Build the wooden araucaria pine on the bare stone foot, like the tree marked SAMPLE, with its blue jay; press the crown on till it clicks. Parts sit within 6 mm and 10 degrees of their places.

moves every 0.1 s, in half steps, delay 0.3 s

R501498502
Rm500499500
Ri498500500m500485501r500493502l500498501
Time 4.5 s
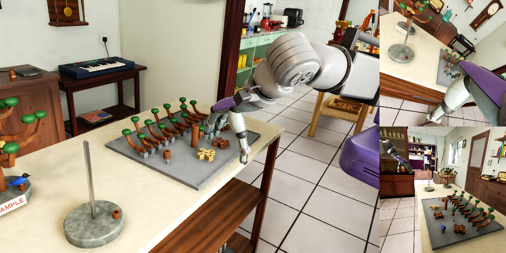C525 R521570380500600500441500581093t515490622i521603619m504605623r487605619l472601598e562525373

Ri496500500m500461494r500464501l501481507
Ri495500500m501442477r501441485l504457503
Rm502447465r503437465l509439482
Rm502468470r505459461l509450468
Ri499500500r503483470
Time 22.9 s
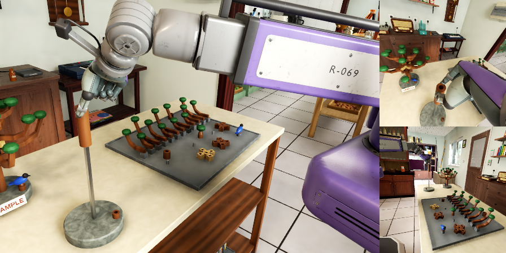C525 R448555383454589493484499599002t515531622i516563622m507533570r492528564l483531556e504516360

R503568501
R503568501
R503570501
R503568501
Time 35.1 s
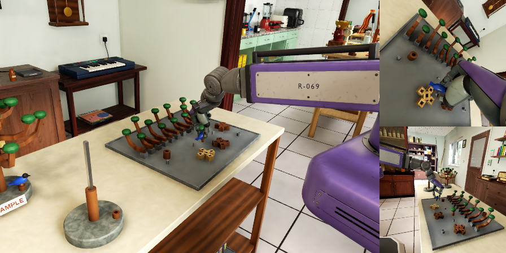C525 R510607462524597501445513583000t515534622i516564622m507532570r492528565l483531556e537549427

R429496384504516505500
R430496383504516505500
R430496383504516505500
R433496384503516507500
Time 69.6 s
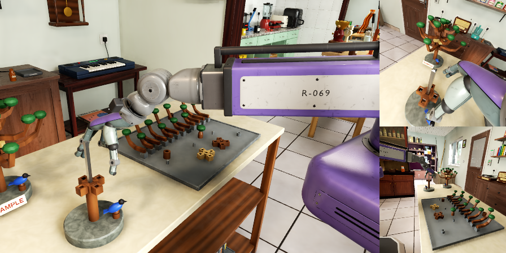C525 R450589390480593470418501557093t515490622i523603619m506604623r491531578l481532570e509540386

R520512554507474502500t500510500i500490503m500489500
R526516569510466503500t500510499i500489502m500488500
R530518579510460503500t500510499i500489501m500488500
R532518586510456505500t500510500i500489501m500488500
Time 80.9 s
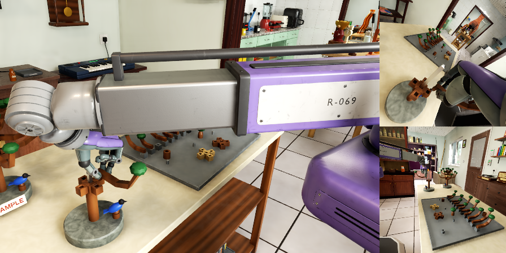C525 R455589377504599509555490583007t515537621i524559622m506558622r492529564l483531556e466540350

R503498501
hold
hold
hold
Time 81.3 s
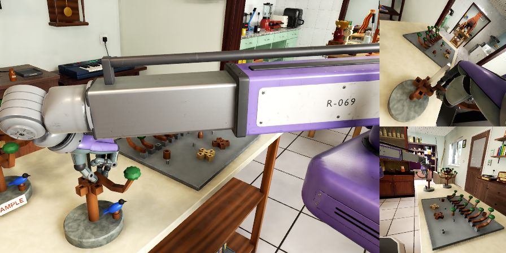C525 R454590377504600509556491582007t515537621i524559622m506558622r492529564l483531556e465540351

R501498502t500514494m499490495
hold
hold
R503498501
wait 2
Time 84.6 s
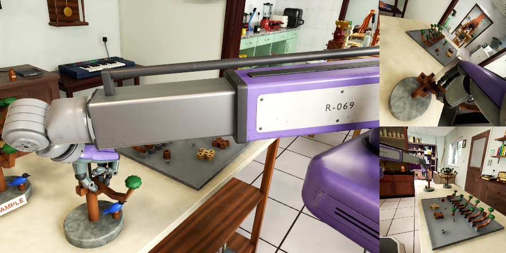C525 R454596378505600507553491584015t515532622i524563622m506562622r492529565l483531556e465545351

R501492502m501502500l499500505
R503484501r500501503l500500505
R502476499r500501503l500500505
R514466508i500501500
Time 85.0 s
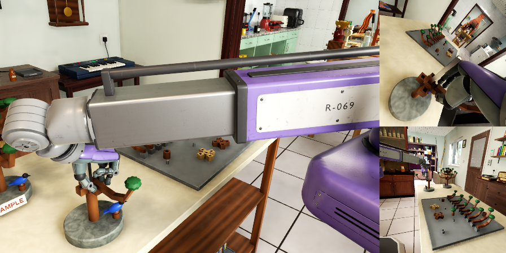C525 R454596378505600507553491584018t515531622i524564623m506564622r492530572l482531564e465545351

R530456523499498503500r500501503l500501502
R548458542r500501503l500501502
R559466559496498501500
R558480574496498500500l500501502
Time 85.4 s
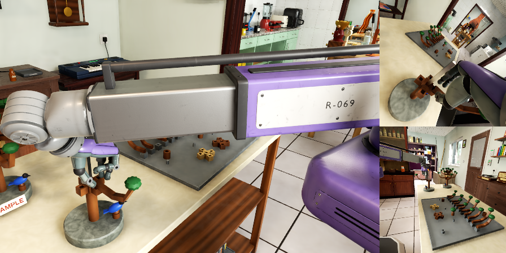C525 R456590379505600507553492584019t515531622i524565623m507565622r492531576l482531568e468540353

R553492589
R546502600497500497500
R543508610496502495500
R542512617493502494500
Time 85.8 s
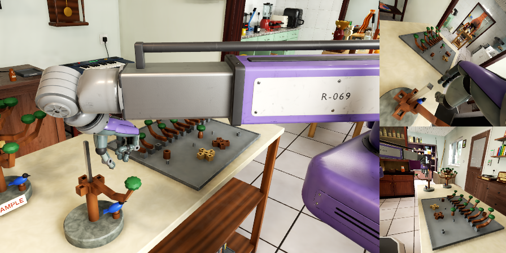C525 R467585393504600504552494585020t515531622i524565623m507565622r492532578l482532570e479535365

R539516620493502494500
R536520623495502493500
R534522626495502493500
R534522626495502491500
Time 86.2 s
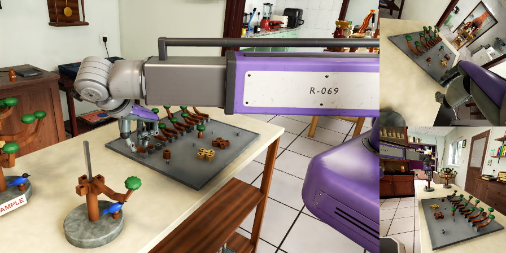C525 R474587411507600500553496585020t515531622i524565623m507565622r492532578l481532570e484536385

R534522630495502491500
R531524629495502493500
R531524629495502493500
R531524629493502492500
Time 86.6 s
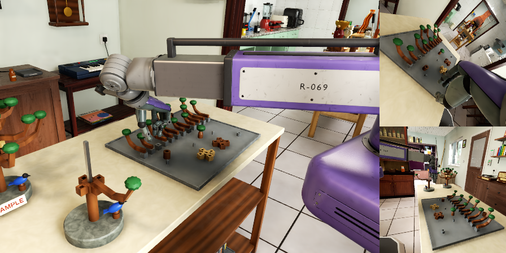C525 R481592438513599495554497584020t515531622i524565623m507565622r492532578l481532570e486540407

R531524627495502491500
R531524627495502493500
R529524624495502493500
R529524622495502493500
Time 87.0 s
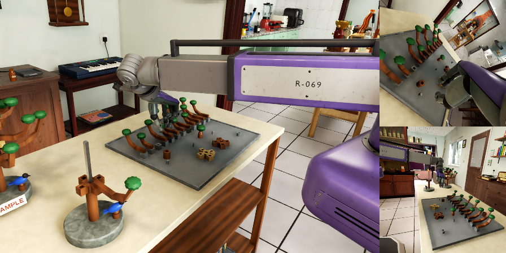C525 R486596460517598490555499584020t515531622i524565623m507565622r492532578l481532570e488544431

R528524620495502493500
R526522614495502493500
R525520606495502493500
R523518594496502495500
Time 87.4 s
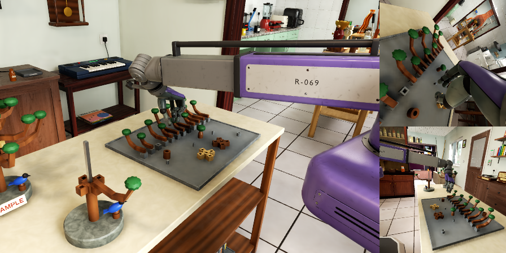C525 R492602486522596485556500583020t515531622i524565623m507565622r492532578l481532570e488549454

R519514580496502495500
R515510563
R511508545
R510504526501500497500
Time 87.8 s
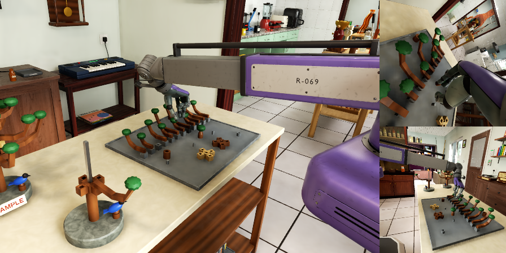C525 R496605503525595482557500582020t515531622i524565623m507565622r492532578l481532570e489553473

hold
hold
hold
hold
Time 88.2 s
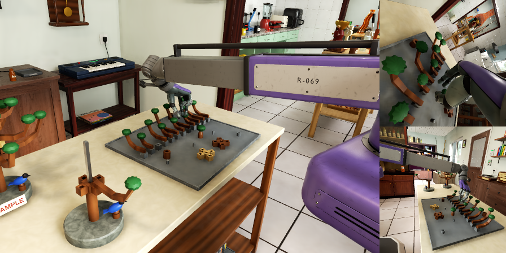C525 R497607511528594481558500582020t515531622i524565623m507565622r492532578l481532570e489554479

hold
R502498499
hold
R501498497
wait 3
B500499500
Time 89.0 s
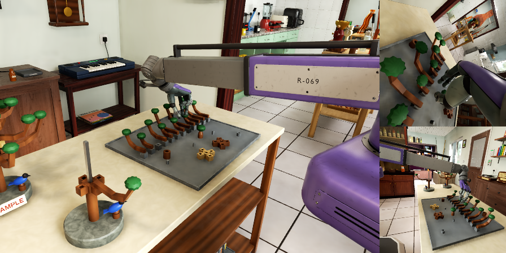C525 R497607511528594481558499582020t515531622i524565623m507565622r492532578l481532570e488554478

B503492500
B509479500
B515464500
B519454500
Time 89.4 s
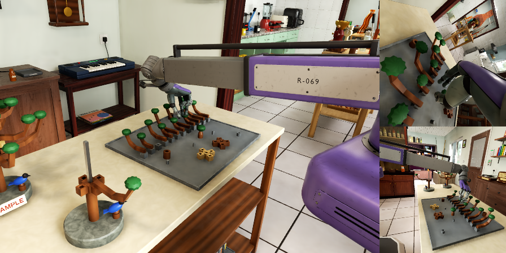C525 R498607511528594481558499582020t515531622i524565623m507565622r492532578l481532570e489554479

B521448500
B521448500
B519453499
B515463499
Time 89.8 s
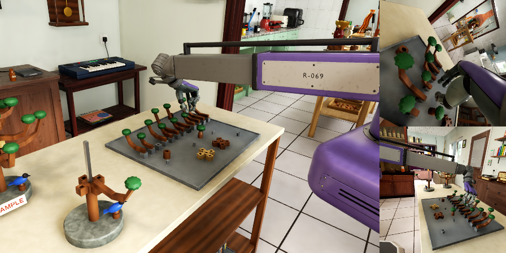C525 R508607528528594481558500582020t515531622i524565623m507565622r492532578l481532570e500554496

B509475500
hold
hold
R499498496500500500500
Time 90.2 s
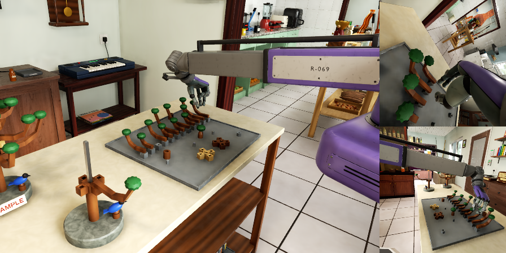C525 R518607543527594481558500582020t515531622i524565623m507565622r492532578l481532570e509554510

hold
hold
hold
hold
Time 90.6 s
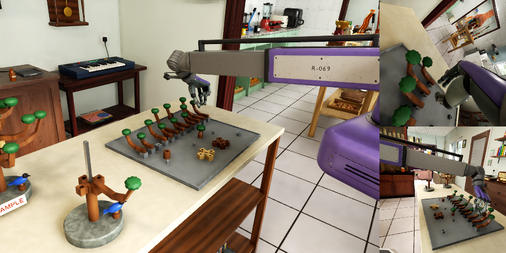C525 R518607543528594481558500582020t515531622i524565623m507565622r492532578l481532570e509554511

R502506499
R504518499
R504530499
R504536499
R502534499
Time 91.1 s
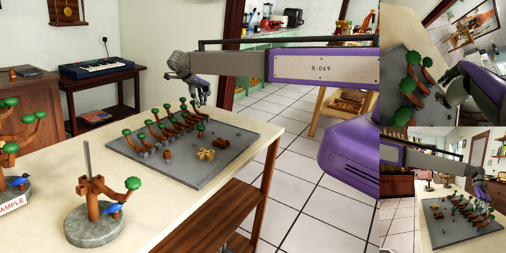C525 R518608543528594481558500582020t515531622i524565623m507565622r492532578l481532570e509556511

R504530499
R504518499
hold
hold
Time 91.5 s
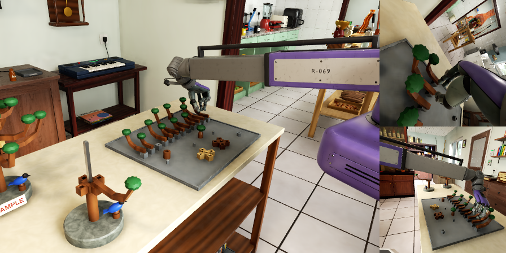C525 R518615543528594481558500582020t515531622i524565623m507565622r492532578l481532570e509562511

hold
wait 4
R503504501
R503510501
R503518501
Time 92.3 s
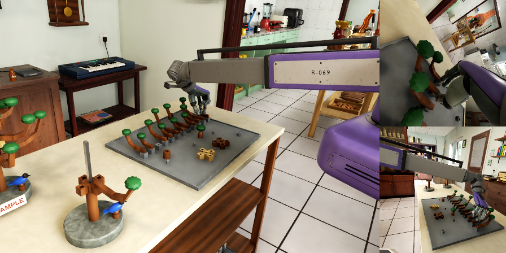C525 R518617543528594481558500582020t515531622i524565623m507565622r492532578l481532570e509563511

R502522499499500503500
R502520499
R502514499
hold
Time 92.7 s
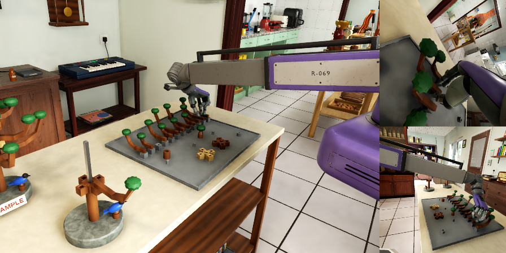C525 R518620543527594481558500582020t515531622i524565623m507565622r492532578l481532570e509565511

hold
Rt500501500i500498500m500499500
Rt500504500i500495499m500496500
Ri500494499
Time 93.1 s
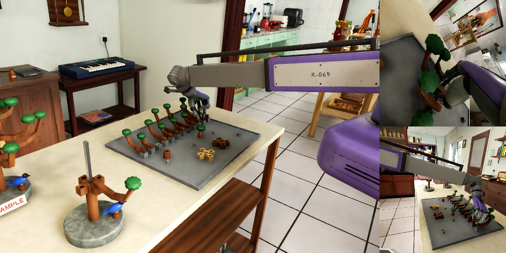C525 R518622543527594480558501582020t515531622i524565623m507565622r492532578l481532570e509567511

Rt500504500m500496500
Rt500504500m500496500
Rm500496500
Rt500499500i500504500m500496500
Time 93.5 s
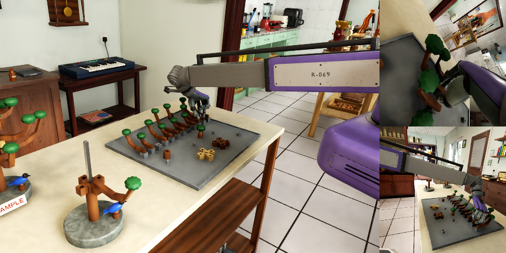C525 R518622543527594480558501582011t515534622i524560622m506561622r492532578l481532570e509567511

Rt500503498i500501500m500499499r500499499l501500500
R502500499t501511496i499497500m499496498r500499496l501500497
Rt502518493i499492499m499493496l502499496
Rm499492496r500499496
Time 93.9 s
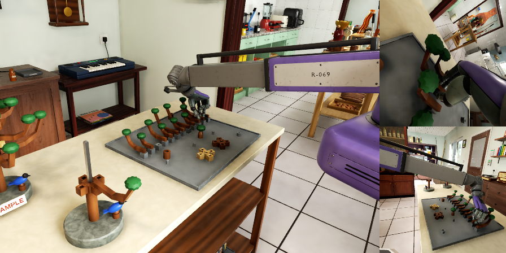C525 R518622543527594480558501582011t515534622i524562622m507559623r492532578l482532570e509567511

Ri499493498m500490496r500499496l502500496
Rt502516494i499493498r500499496l501499496
Rr500499496
Rr500499496l501499496
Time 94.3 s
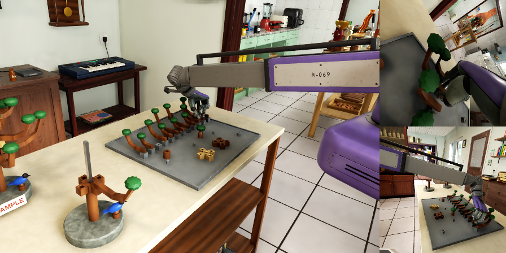C525 R518622543527594480558501582007t515537621i523560622m506559622r492530574l483531566e509567511

Rr500499496l501500496
R502494499
R504488499r500499496l500500497
R504478499
R503466501r500500496
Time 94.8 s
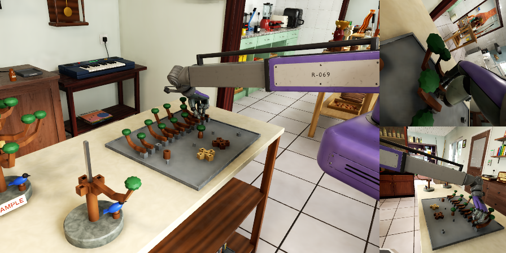C525 R518622543527594480558501582007t515537621i524559622m507559623r492529569l483530560e509567511

R505446492503498501500
R509420478504496505500
R504408454505492509500r499500497l501501500
R489416431503486507500
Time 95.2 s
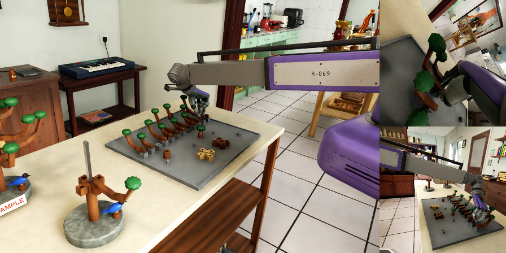C525 R518616543527594481557501582007t515537621i524560622m507559623r492529565l483530557e510562511

R469430413502480506500
R453442398503476503500
R441454388503472501500
R431462379500470500500
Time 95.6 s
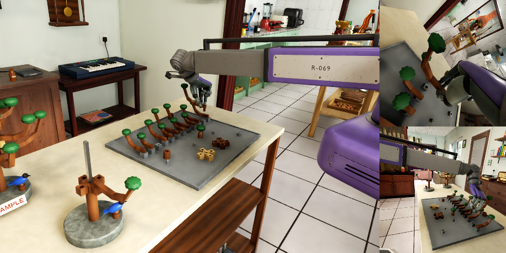C525 R516600531523596485550501587007t515537621i524560622m507559623r492529564l483531556e512547496

R427468376499468498500
R423474371497468497500
R417478365497466497500
R414480363497464497500
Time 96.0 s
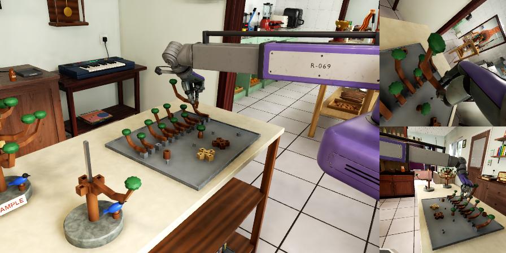C525 R505593512525596491535500594007t515537621i524560622m507559623r492529564l483531556e507541473

R412482364499464498500t502515494m498489495l500500501
R412484362499464498500
R409486361497464497500
R409486361497464497500
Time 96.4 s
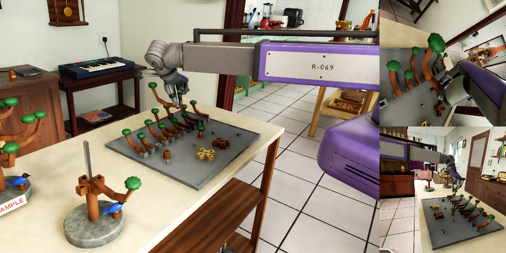C525 R489589487529596497512500599007t515537621i524560622m507559623r492529564l483531556e497538448

R409488361497464497500
R411488360497462497500
R411490360497462497500
R414490363497464499500
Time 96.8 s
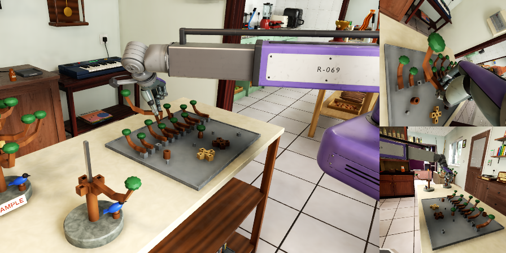C525 R470587457532595505486500599007t516537621i524560622m505558623r492529564l482531557e487536423

R416490363497464499500
R418492362497464499500
R421494365497464499500
R427498369497464499500
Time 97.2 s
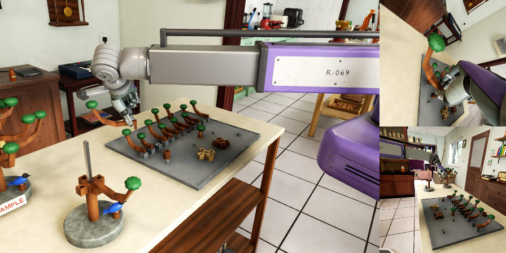C525 R456585434532594511465501594007t516537621i524560622m505558623r492529564l482531557e477534400

R437500372499464498500
R445506376499466498500
R459510381499468498500t500515494m500491496
R475514388500470500500
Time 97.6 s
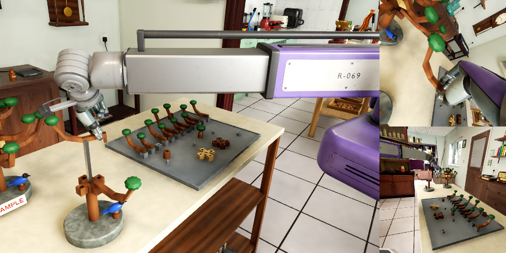C525 R439584405530593519441503581007t516537621i524560622m505558622r492529564l482531557e469534378

R499516402499472503500
R522516417500476506500
R539514440498480507500
R546512463498486507500
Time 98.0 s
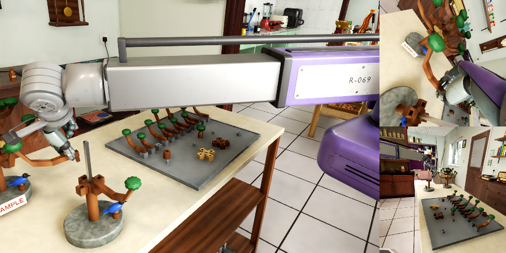C525 R434587385527593525427503569007t515537621i524560622m506558623r492529564l482531557e468536360

R539508483498492505500
hold
R506500500499500503500
hold
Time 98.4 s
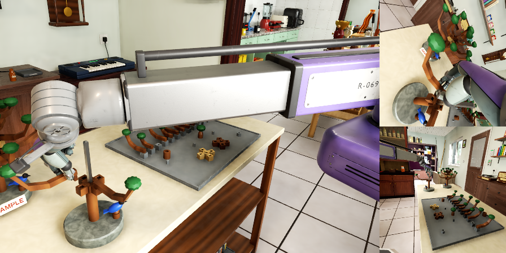C525 R440590375520594528419500559007t515537621i524560622m506558623r492529564l482531557e480539354

R503498501
hold
R503498501497496499500
R503502501497492499500
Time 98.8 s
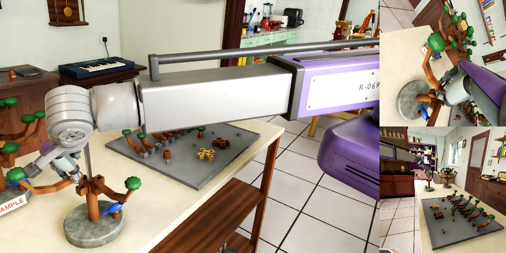C525 R442590374519594527419499559007t515537621i524560622m506558623r492529564l482531557e482539354

R503502501496490500500
R502504499497490499500
R502504499
R502508499
R503510501
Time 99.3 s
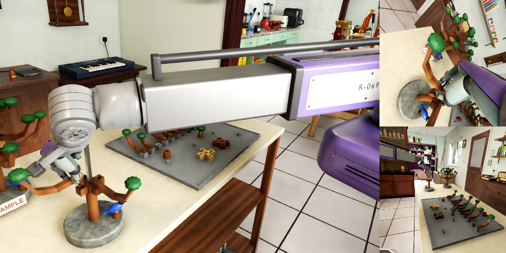C525 R442591374518595526416501555007t515537621i524560622m506558623r492529564l482531557e483539356

R503510501t499514494
R503508501
R503508501
R501508502
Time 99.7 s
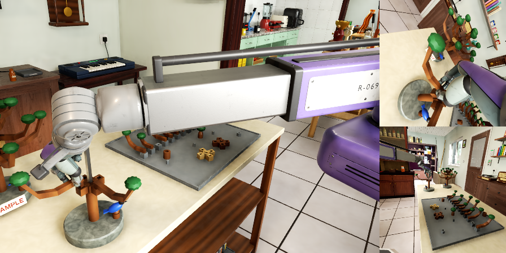C525 R442592374518595527415501553007t515537621i524560622m506558623r492529564l482531557e483541356

R501508502
R501508502
R503508501
hold
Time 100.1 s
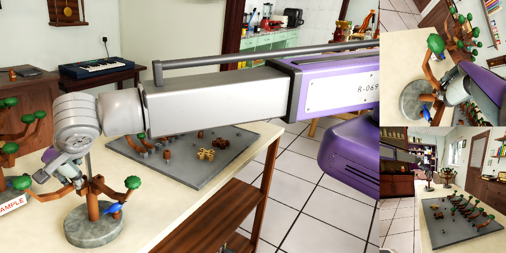C525 R442594374518595527415501553007t514537621i524560622m506558623r492529564l482531557e483543356

hold
hold
Rt500511496i499494498m500493496r500500499l501500500
Rt500504499i500498500m500497499
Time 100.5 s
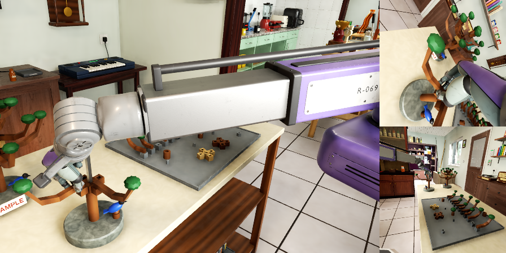C525 R442596374518595527415501553007t514537621i524560622m506558623r492529564l482531557e483544356

Rt500499500i500501500m500501500r499500500l500500501
Ri500501500r499500500l500500501
Ri500501500m500501500r499500500
Rt500499500i500502500m500501500r500500499
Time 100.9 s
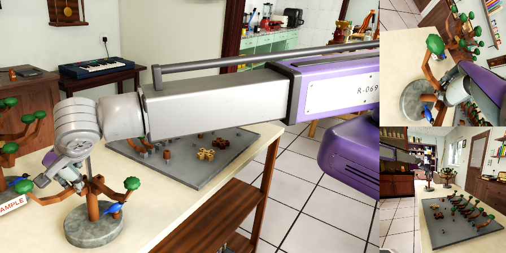C525 R442596374518595527415501553009t515536622i524560622m506559623r492528564l482531556e483544356

Rt500497500i500507501m500503500
Ri500504500
Rt500497500m500503500r500500503l500500502
Rt500498500m500502500r500500505l500500504
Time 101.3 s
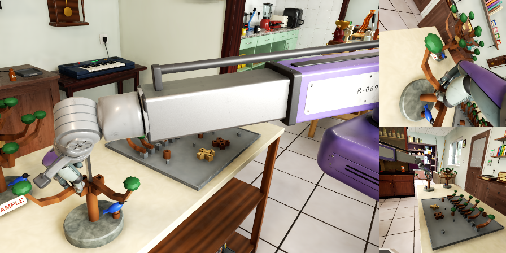C525 R442596374518595527415501553015t514533622i524565623m506562623r491528564l482531557e483544356

Rm500502500r500502509l500501509
R501494502t501499500i500499500l501500508
R501490502r500501505l500501508
R503480501r500501503l500501504
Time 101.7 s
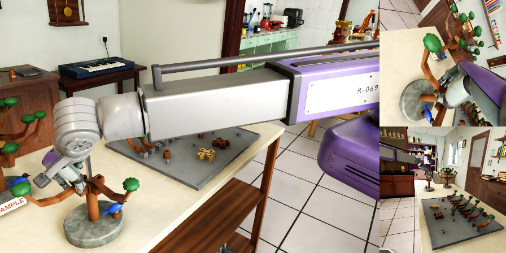C525 R442596374518595526415501553019t514531622i524565623m506564623r491529569l482531561e483544356

R502470499t500499500r500501503l500502504
R493448492499494498500r500501503l500501502
R484426485500488494500l500501502
R485410489499484492500
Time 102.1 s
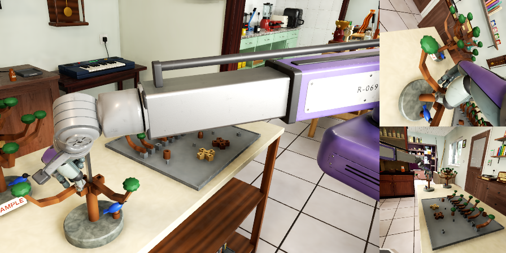C525 R442592374518595526415501553019t515531622i524565623m506565623r491531576l482532568e483541356

R496406500497480493500l501500502
R509410518493476494500l501500501
R521416533492474495500
R529432553492472497500
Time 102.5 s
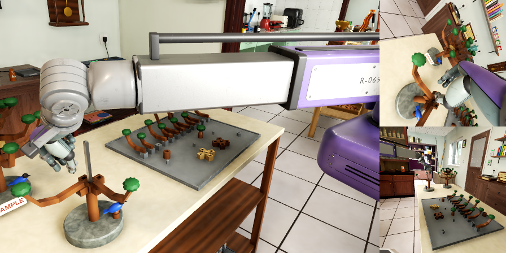C525 R440577372520594528411505545020t515530622i524564623m506565623r491531578l482533570e481527356

R536450568490470497500
R543474586490468497500
R547492596489468500500
R550510603489468500500
